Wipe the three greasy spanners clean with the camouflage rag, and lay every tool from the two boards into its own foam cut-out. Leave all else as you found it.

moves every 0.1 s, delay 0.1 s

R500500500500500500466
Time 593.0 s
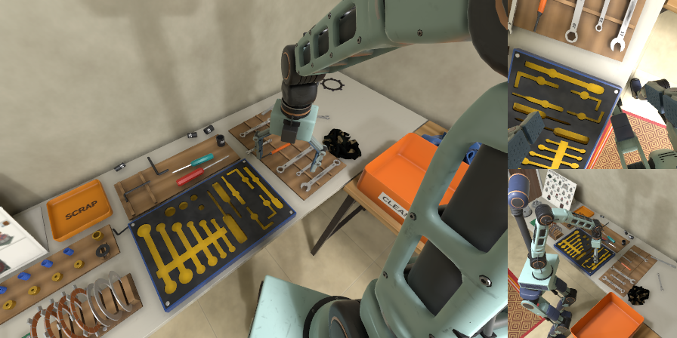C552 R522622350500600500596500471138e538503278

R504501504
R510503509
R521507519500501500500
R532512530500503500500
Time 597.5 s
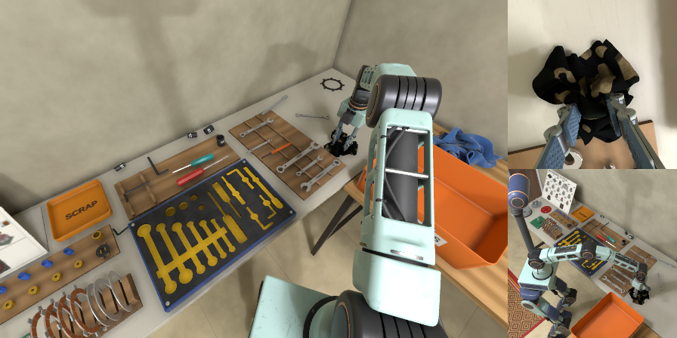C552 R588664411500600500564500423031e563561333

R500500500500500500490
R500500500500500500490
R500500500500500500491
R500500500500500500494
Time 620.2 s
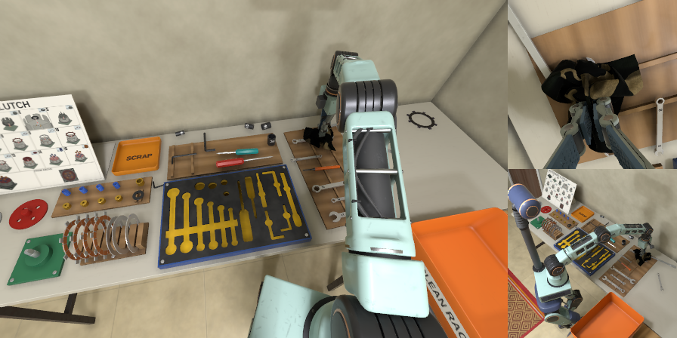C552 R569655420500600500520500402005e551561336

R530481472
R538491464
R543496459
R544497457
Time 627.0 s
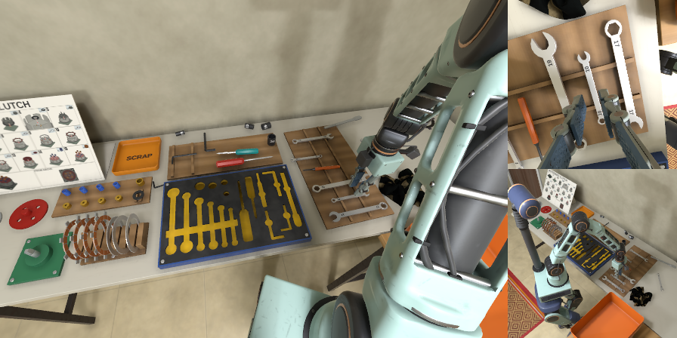C552 R582653349500600500523500403022e554515301

R500523499
R500518500
R500511500
R500507500500500500478
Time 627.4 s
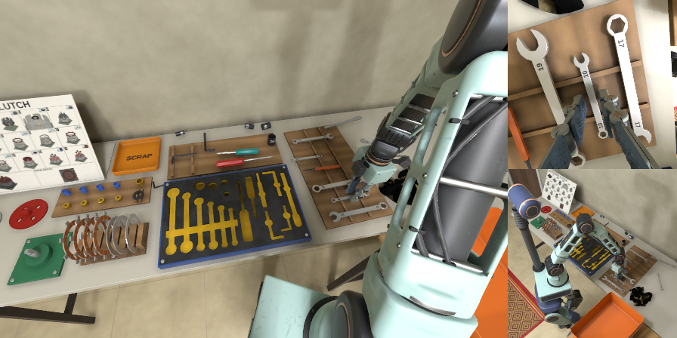C552 R583661349500600500523500403022e556519305

R500503499
hold
hold
hold
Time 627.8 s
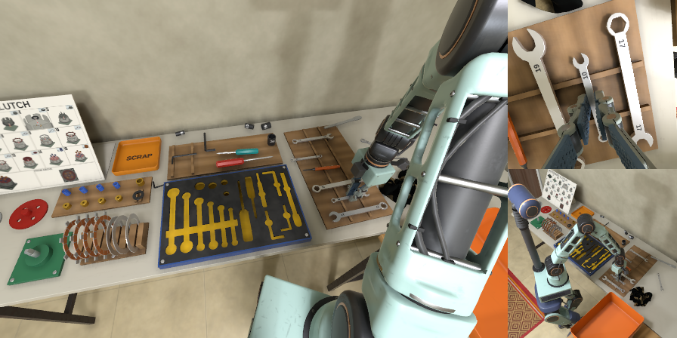C552 R583662349500600500523500403010e557520306

hold
R500499500
R500492500
R499484500
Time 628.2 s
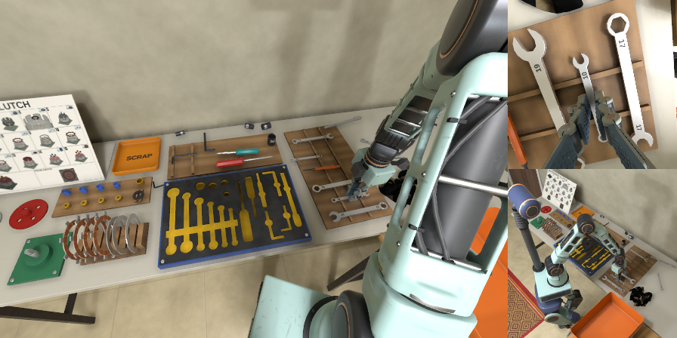C552 R583660349500600500523500403009e556519305

R496474499500499500500
R491468498500498500500
R477476495500494500500
R463487492500489500500
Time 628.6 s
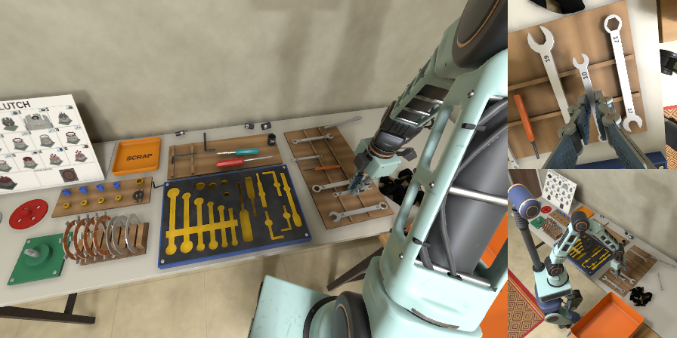C552 R578649348500600500527500404009e551512297

R451495489499482500500
R444498487499476500500
R441500486500473501500
R442500486500473501500
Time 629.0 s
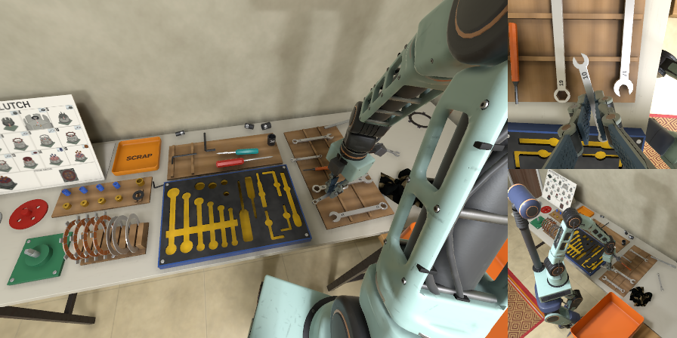C552 R555648343501600500557500418009e543508290

R442500486499472501500
R442500487499472501500
R443500487500472501500
R441500486500472501500
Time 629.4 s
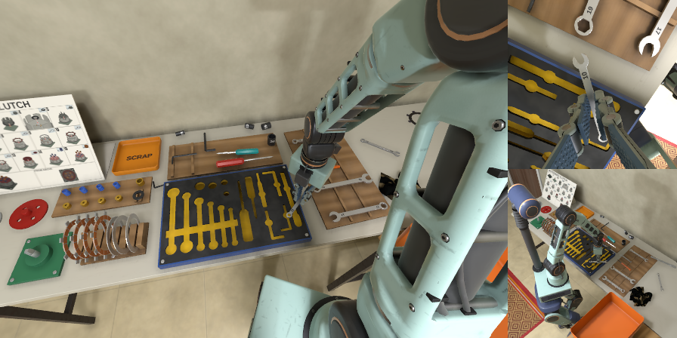C552 R529648336500600500586500449009e536506286

R441500486500472501500
R443500487500473501500
R442500487500472501500
R442500487500473500500
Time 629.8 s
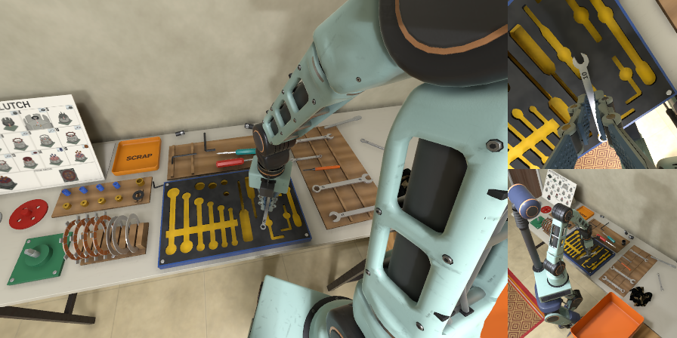C552 R504648330500600500599500489009e529507285

R442500486499476500500
R445501487499482501500
R456507490500489501500
R467514493500495501500
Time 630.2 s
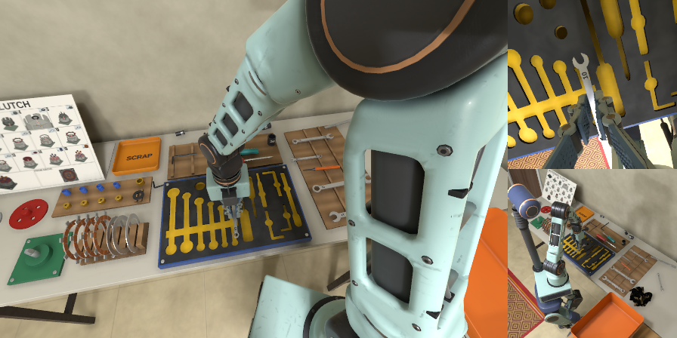C552 R481649325501600500598499517009e519510288

R482518496500498501500
R494516499
R499509500
R500503500
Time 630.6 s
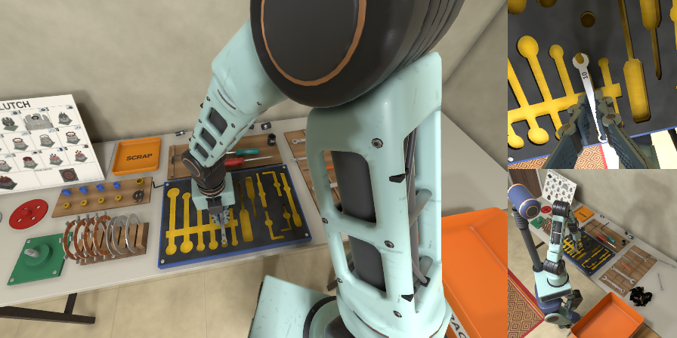C552 R476656324500600500598500519009e514513292

hold
hold
R500503500
R500506499
R500507499
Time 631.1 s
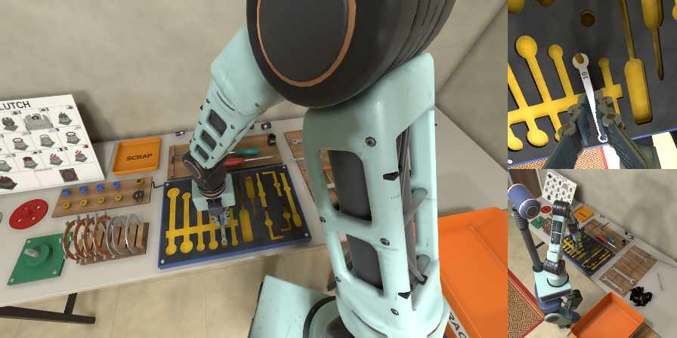C552 R475657324500600500598500519009e514514292

R500507499
R500505500
R500503500500500500510
R500501500500500500509
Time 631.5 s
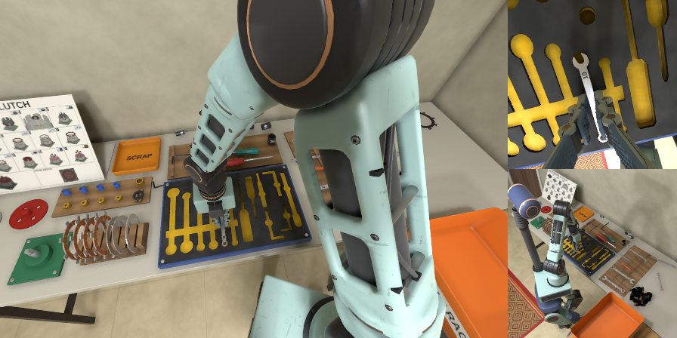C552 R476659323500600500598500519009e512515294

hold
hold
R500499500500500500525
R500492500
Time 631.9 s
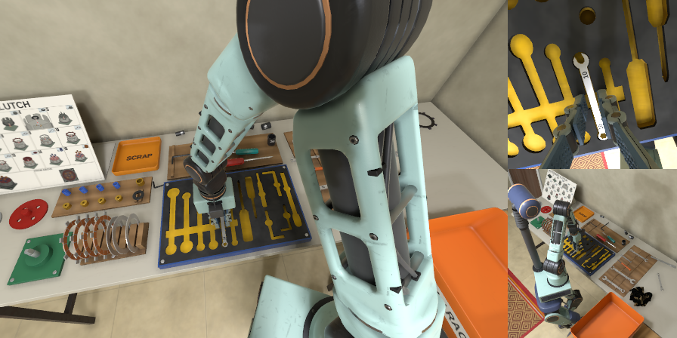C552 R475659323500600500598500519019e512515294

R501484501
R506477506500502500500
R513474512500504500500
R525482523500511500500
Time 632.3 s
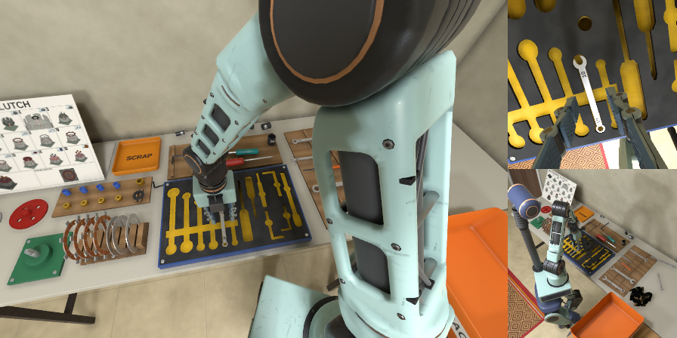C552 R478650326500600500599500516043e518511289

R535493533500519500500
R538499536499525500500
R539500536500529500500
R538500535500530500500
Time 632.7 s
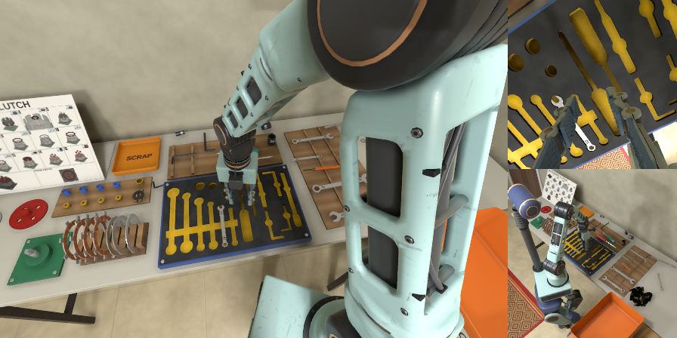C552 R494648341500600499598500481043e524511293

R538500536500531500500
R538500536501530499500
R538500535501530499500
R538500536500531499500
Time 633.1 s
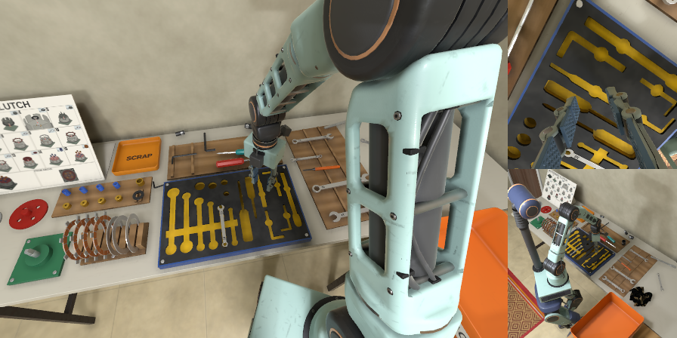C552 R511648357500600500579500439043e528514299

R538500535500530500500
R538500536501530500500
R538500535501530499500
R539500536500530499500
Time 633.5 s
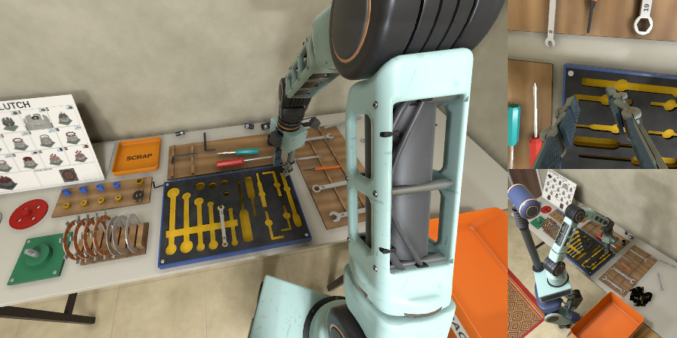C552 R527648372500600499543500410043e530519307

R540500538500528500500
R541500538501521500500
R538500536501513499500
R529500527501506499500
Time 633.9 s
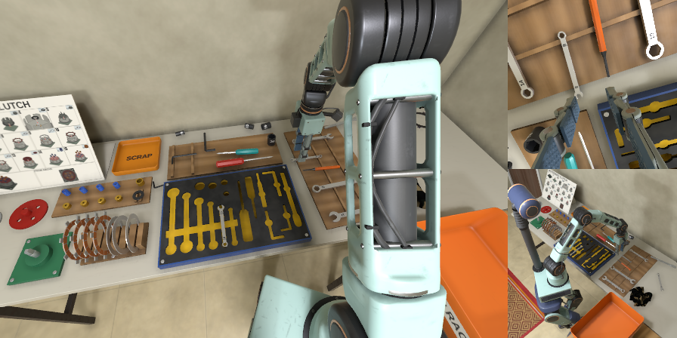C552 R545648389500600499512499401043e535528317

R517501516
R508500508
hold
hold
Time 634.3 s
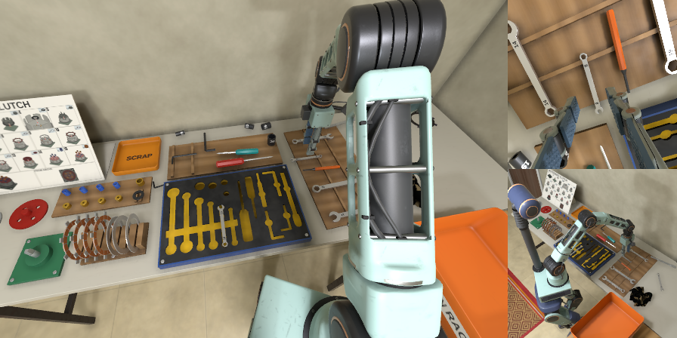C552 R550648393500600500511500401043e538531320

hold
hold
hold
R500507499500500499478
R499515499500500497500
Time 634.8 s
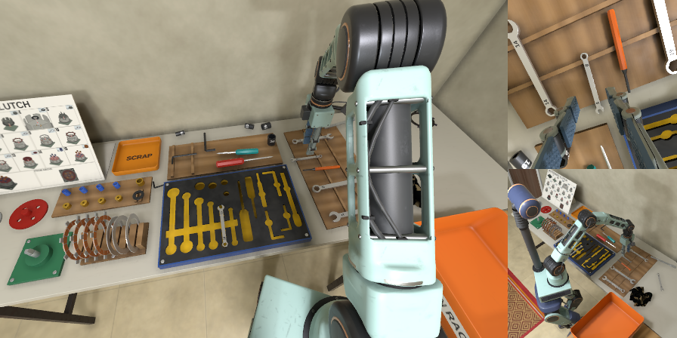C552 R550648393500600500511500401043e537532320

R499523499500500494500
R501525500501500493500
R501524499501501495500
R501518500
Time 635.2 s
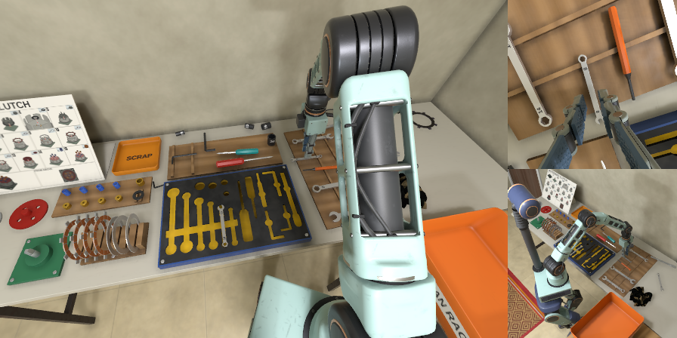C552 R550658393508600500511500401021e532536323

R501512500500500499500
R501507500500500499479
R501503500
hold
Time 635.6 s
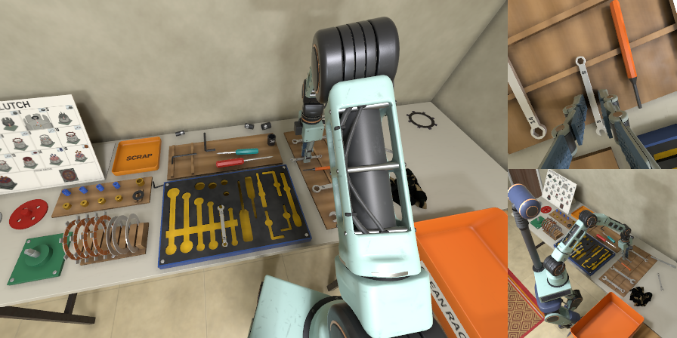C552 R550663393510600500510500400017e532538325

hold
hold
hold
R500499500
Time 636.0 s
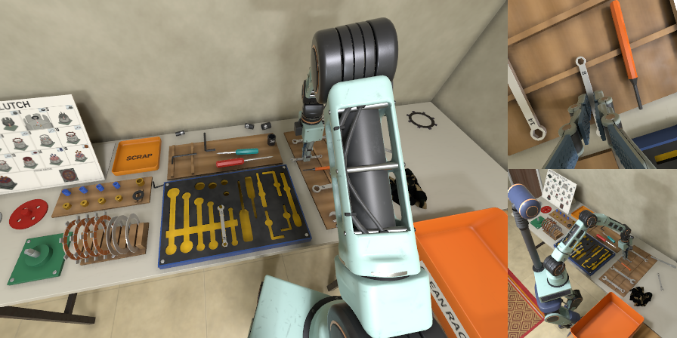C552 R550663393510600501510500400008e532538325

R500492500
R499484500
R498473498500498501500
R495467494500496501500
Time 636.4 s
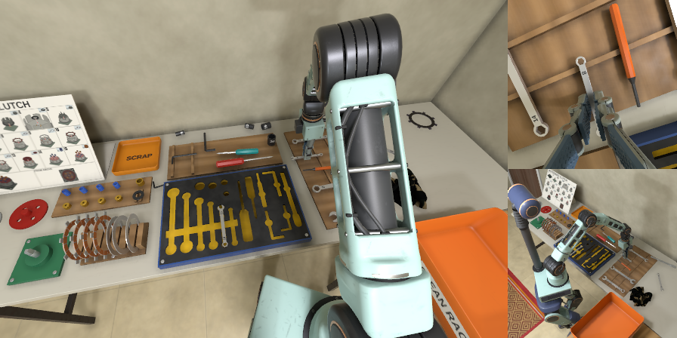C552 R550658393510600501510500401008e532535322

R486472485500492500500
R476484476499488500500
R469494468499480501500
R466498464499474502500
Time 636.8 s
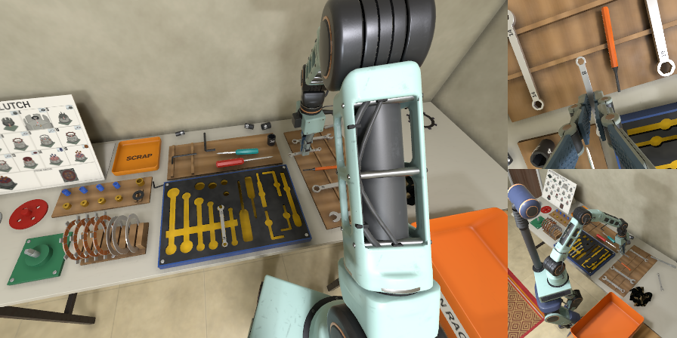C552 R542648385509600502525500403008e530524312

R465500462499471502500
R465500463498471502500
R465500463498471501500
R464500463498471501500
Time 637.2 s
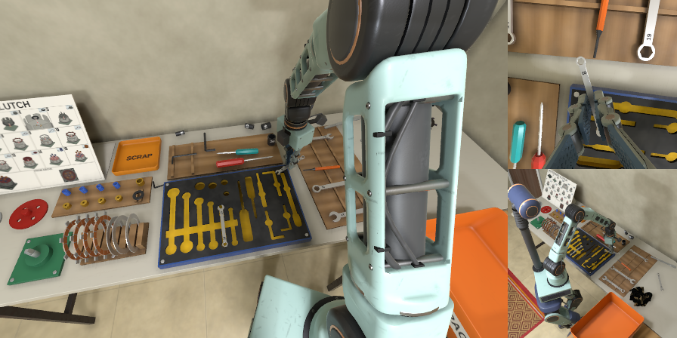C552 R527648368505600504564500423008e529516302

R465500463498472502500
R465500463498471502500
R465499463498472501500
R464500462497471500500
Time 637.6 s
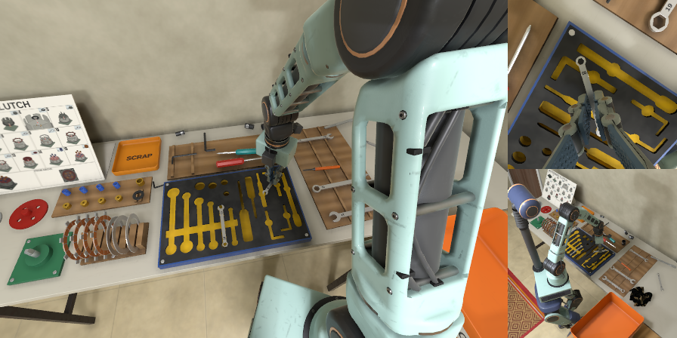C552 R511648352501600504591500458008e527511294

R465500463497471501500
R465500463498472501500
R463499461498474501500
R463501461498478500500
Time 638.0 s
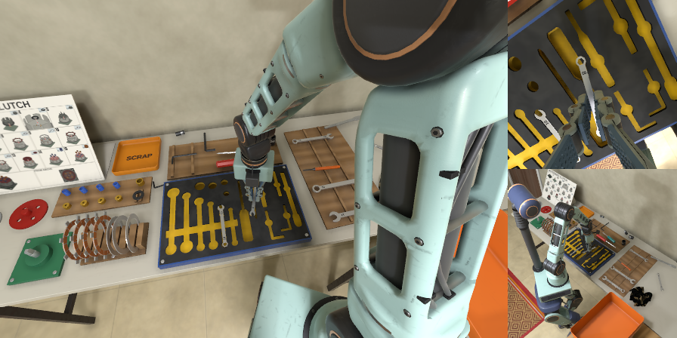C552 R496648335500600501600500500008e525509288

R470508468498486500500
R477515476499493500500
R487517487
R496516495
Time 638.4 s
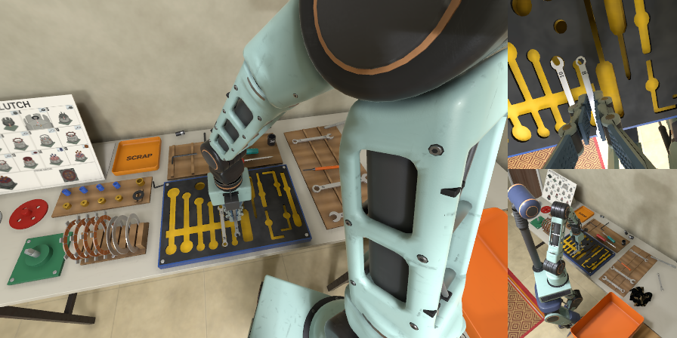C552 R484652323501600500598499519008e519510288

R500510499500500501500
hold
hold
hold
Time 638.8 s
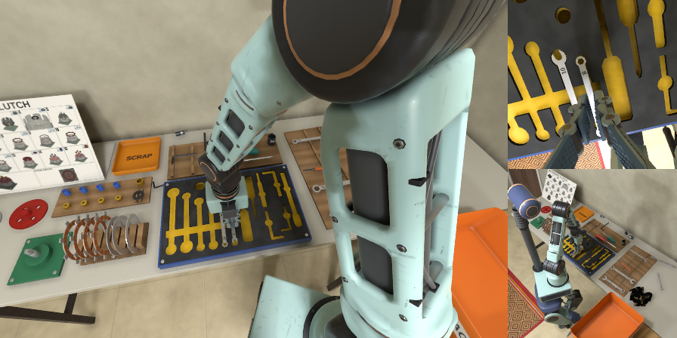C552 R484656322500600500598500519008e518511290

R499502500
R499505500
R499507500
R500507500
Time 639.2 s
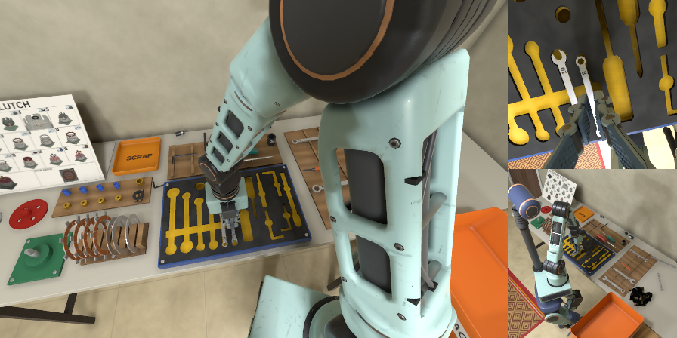C552 R483657322500600500598500519008e517512291

R500505500
R500503500500500500510
R500501500500500500509
hold
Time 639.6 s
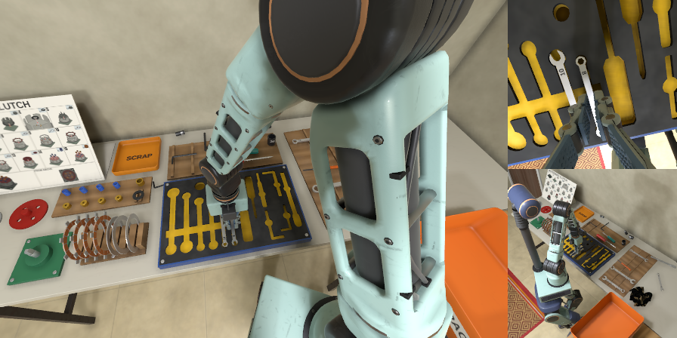C552 R483659322500600500598500519015e516513292

hold
R500499500500500500531
R500493500
R501485500
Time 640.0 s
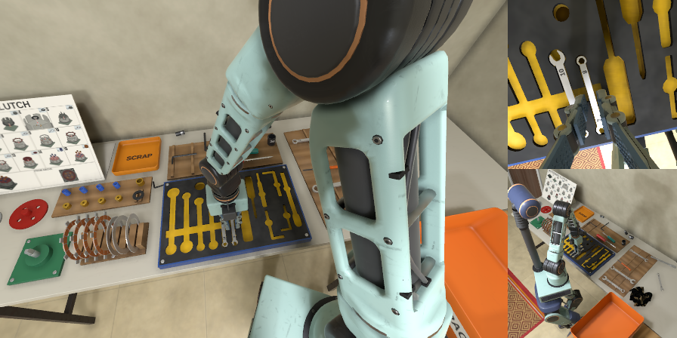C552 R483659322500600500598500519019e516512291

R507477500500501500500
R515474502500503500500
R530481504500509500500
R543492505499516500500
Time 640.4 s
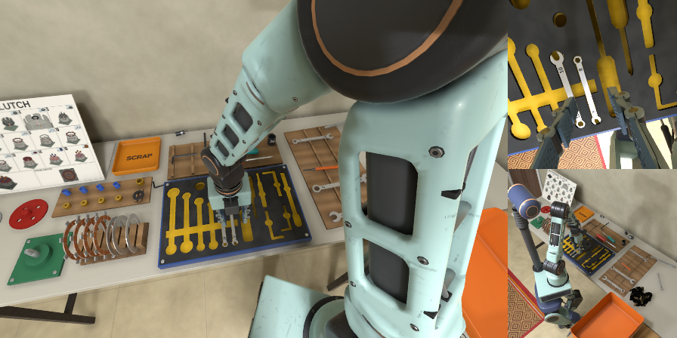C552 R488649323500600500599500515048e524507284

R549498506499523500500
R550499507500527499500
R549499506500528499500
R551499506500529499500
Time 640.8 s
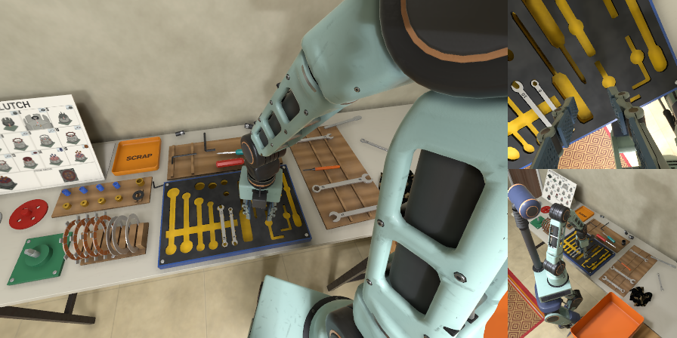C552 R509648325500600500598500480048e532505281

R550499506500529499500
R549499507500529499500
R549499507500529499500
R550500506500529499500
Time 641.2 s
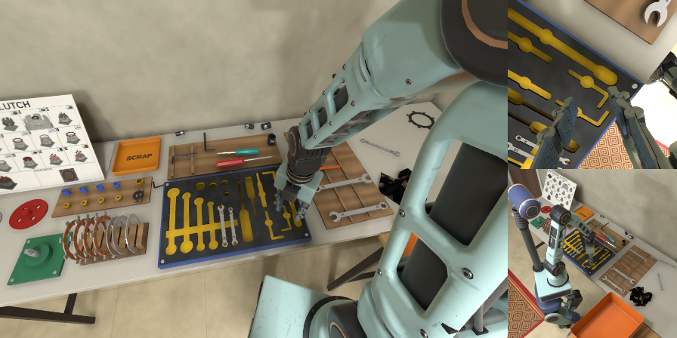C552 R531647328499600500579500439048e538504280

R550500506500528499500
R550499507500528499500
R552499507500528499500
R553499506500527499500
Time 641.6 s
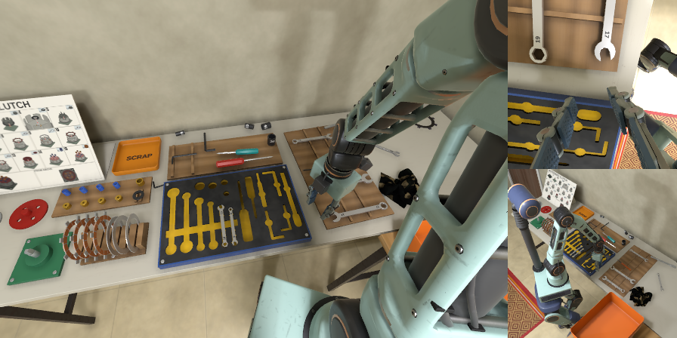C552 R553647331499600500546500411048e543505283

R552499506500519499500
R548499506500510499500
R537500505500504499500
R522500503
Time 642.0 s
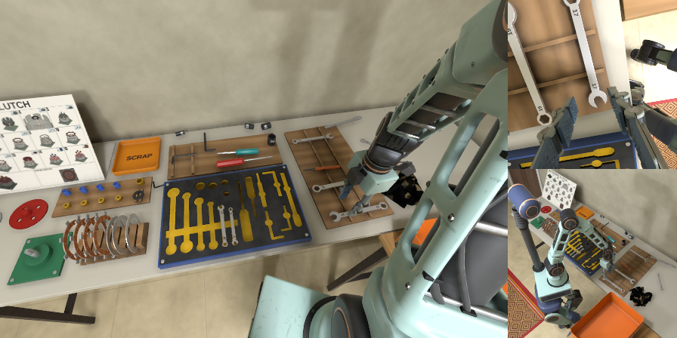C552 R575647334499600499523500403048e549507287

R509500502
R503500501
R500500500
hold
